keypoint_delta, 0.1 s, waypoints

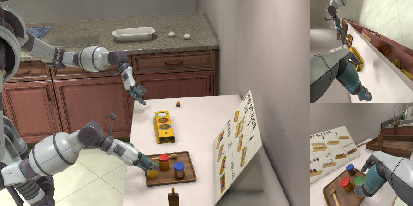R -84 871 1202, 60 71 38, 53 0 -85, 37, tips 22 19 153, 22 97 155, 8 55 92. L -119 876 1808, 67 74 5, 2 -8 100, 74, tips 21 6 153, 22 -122 154, 9 -54 93. Camera 1815, -3 45 89, 100 7 0

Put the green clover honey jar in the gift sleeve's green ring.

R508515505502502494498502502t500505500i500496500m500500500 L499501500501500495501499504t500499500i500500500m500500500
